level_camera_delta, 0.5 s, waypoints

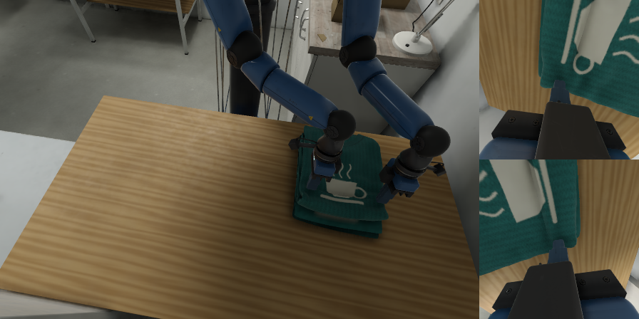R 243 680 314, -5 97 -26, -18 -26 -95, 0. L 447 680 273, -5 97 -25, 18 26 95, 0. Base. Camera 787, 3 86 51, 100 -3 0

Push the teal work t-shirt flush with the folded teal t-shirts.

R498536489498500500500 L497536490498500500500 B500500500
